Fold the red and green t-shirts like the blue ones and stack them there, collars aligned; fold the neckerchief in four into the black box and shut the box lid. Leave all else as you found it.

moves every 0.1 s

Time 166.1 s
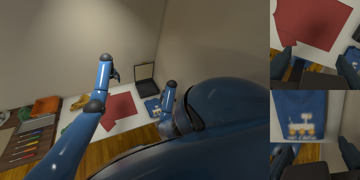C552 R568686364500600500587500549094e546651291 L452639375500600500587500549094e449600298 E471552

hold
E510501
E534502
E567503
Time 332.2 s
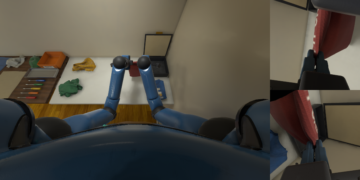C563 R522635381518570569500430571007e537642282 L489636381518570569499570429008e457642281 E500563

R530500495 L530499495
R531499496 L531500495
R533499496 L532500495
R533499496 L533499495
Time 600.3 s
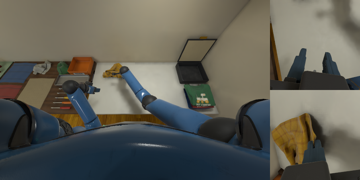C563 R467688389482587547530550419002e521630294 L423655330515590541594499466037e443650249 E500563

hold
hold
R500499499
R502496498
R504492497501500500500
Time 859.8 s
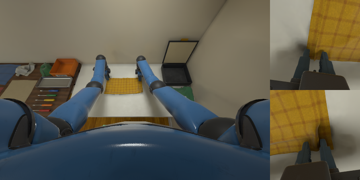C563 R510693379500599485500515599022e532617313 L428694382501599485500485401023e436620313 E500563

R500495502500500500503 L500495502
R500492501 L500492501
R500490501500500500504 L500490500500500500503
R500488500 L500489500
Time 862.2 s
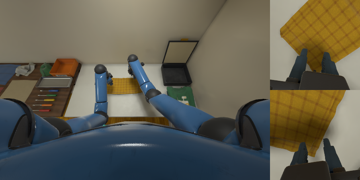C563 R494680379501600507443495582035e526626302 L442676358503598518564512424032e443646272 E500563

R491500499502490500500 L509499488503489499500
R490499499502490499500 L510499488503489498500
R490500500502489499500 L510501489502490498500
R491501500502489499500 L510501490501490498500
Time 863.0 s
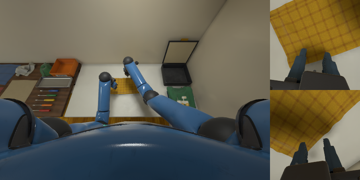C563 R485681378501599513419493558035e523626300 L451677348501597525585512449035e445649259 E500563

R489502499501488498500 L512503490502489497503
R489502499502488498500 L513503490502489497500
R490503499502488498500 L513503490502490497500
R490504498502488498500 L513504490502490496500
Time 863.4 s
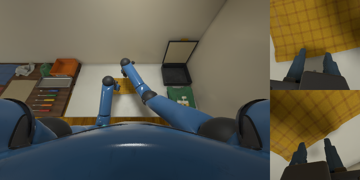C563 R481682378502599515409495542038e520625300 L457678343501596528593509464038e446650253 E500563

R489503499502488499500 L512504491502490496500
R490503499502489499500 L512503491502490497500
R491503499502489498500 L512503491502491497500
R491503499501489498500 L511504491501491497500
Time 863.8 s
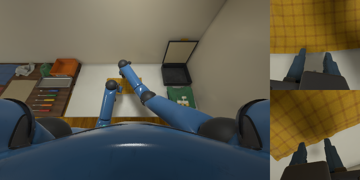C563 R476684377501598519403496525038e519625299 L462680339502595531598505479038e445650247 E500563

R491503499501489498503 L511504492501491497503
R489504499502488498500 L513505491502490496500
R489505499503487498500 L515505490503489496500
R491503499502489498500 L512504491502491497500
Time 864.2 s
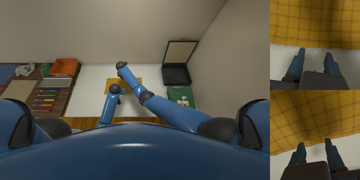C563 R472686377501598522400499506041e516624298 L468682335501594534600501495041e443650242 E500563

R494502499501493498500 L508502494501494498500
hold
hold
L500500500500500499500
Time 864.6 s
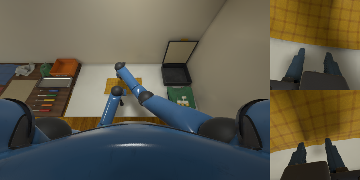C563 R470686377501597523400501500041e515624298 L470683334501593535600499500041e443650241 E500563

hold
hold
hold
L500500500 B505499500
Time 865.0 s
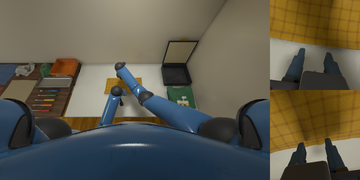C563 R470686377501597523400501500041e515624299 L470683334502593536600498500041e443650241 E500563

B514499500
B521500500
B523501500
B519500500
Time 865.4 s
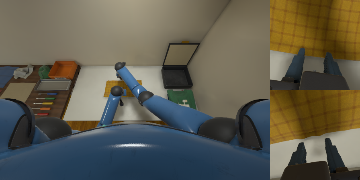C563 R470687376501597522400501500041e515624296 L470683334502594535600498500041e443650239 E500563

B511500500
hold
hold
hold
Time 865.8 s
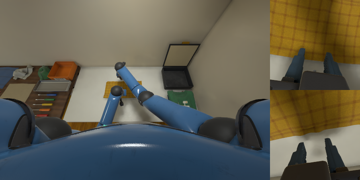C563 R470686377501597523400501500041e515624300 L470683335502593536600498500041e443650242 E500563

hold
hold
hold
hold
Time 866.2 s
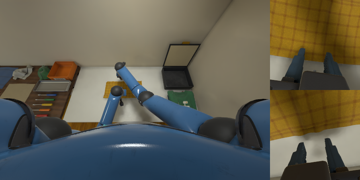C563 R470687376501597522400501500041e515624298 L470683334502594535600498500041e443650240 E500563

hold
hold
hold
R500502500500500500503 L500503501500500500503
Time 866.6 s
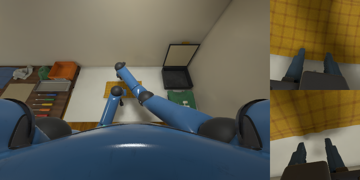C563 R470686377501597523400501500041e515624299 L470683334502593536600498500041e443650241 E500563

R500504500500500500504 L500506501
R500507499 L500509500
R499508498 L500511500500500500505
R499509497 L500513500
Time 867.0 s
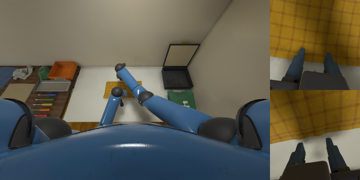C563 R470690376501597523400501500045e515624298 L470688334502594535600498500041e442650240 E500563

R499510497500500500503 L501514501500500500506
R500511498 L501513501
R499509500 L500511500
R500507500 L500509500
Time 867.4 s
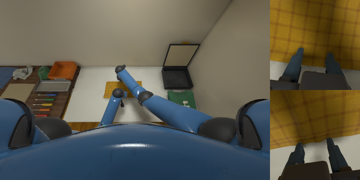C563 R469694376501597522400501500048e515624298 L470693334502594535600498500047e442650239 E500563

R500506499 L500507500
R500507499 L500506500
R500506500 L500506500
R500504500 L500504500
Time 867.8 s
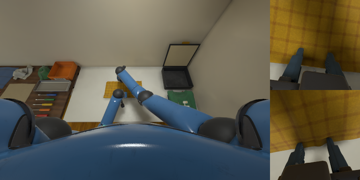C563 R469697376501597523400501500048e514623299 L470696335502593535600498500047e442650239 E500563

R500503500 L500503499
hold
hold
R501503499500500500493 L500503500500500500494
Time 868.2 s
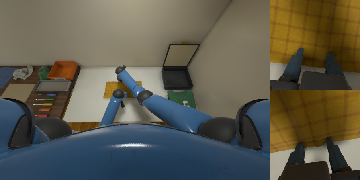C563 R469697376501597523400500500048e514623299 L470696335501593536600499500048e442650240 E500563

hold
hold
hold
L500503500499500499500
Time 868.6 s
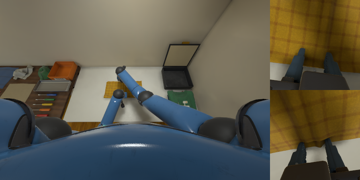C563 R469697376500597523400500500041e515623299 L470696335501593536600499500042e442650239 E500563

hold
hold
R500503500499500499495 L501503500500500499494
hold
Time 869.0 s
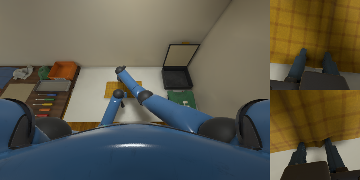C563 R469697376501597522400501500041e514623300 L470696335501593536600498501036e442650240 E500563

R501503500500500500500
hold
hold
hold
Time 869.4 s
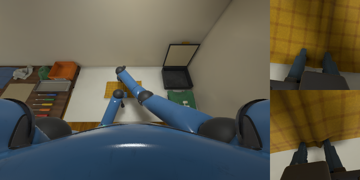C563 R469697376500597523400500500037e515623299 L470696335501593536600498501036e442650240 E500563

R501503500500500499494 L500503499499500500495
hold
hold
hold
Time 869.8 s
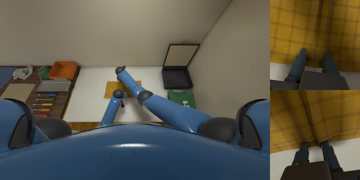C563 R469697376501597523400501500031e514623299 L470696335501593536600499501032e442650240 E500563

hold
hold
R501503499500500500495 L501503500500500499494
hold
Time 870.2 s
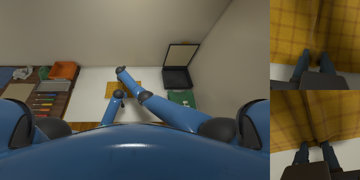C563 R469697376500597523400500500031e515623299 L470696335501593536600498501026e442650239 E500563

hold
L500503500
R501503500499500499494 L500503500499501500494
hold
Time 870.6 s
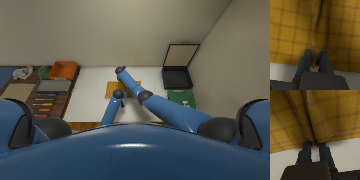C563 R469697376501597523400501500020e514623299 L470696335501593536600499500020e442650240 E500563

hold
R501503500500500500500
R501503500500500500495 L500503500500500499494
hold
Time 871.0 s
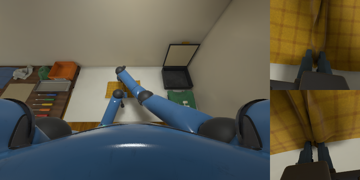C563 R469697376501597523400501500015e514623299 L470696335502593536600498500015e442650239 E500563

hold
hold
R501503500500500500494 L501503500499500500495
hold
hold
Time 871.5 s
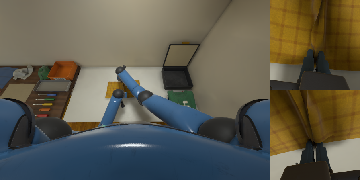C563 R469697376501597523400500500009e515623299 L470696335502593536600498500010e442650240 E500563

hold
R501503500500500500497 L500503500500500500497
hold
R501503500500500499504
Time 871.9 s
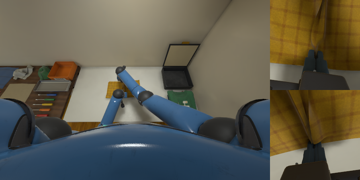C563 R469697376500597523400500500003e515623299 L470696335502593536600498500005e442650240 E500563

hold
R500503500499500500495
hold
hold
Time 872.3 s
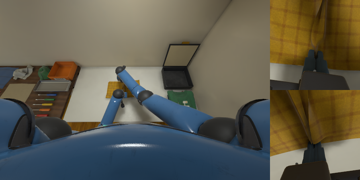C563 R469697376501597522400501500002e514623300 L470696335502593536600498500005e442650239 E500563

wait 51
R501502500 L499502500
R501500500 L499500499
R501496500 L499496500
R500491500 L500491500500500500495
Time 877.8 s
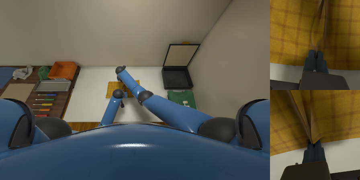C563 R470696376501598522400501500002e515623299 L470695335502593536600498500004e442650239 E500563

R500487499 L500487500
R500485499 L500485499
R500484500 L500484500
R499483500 L500484500
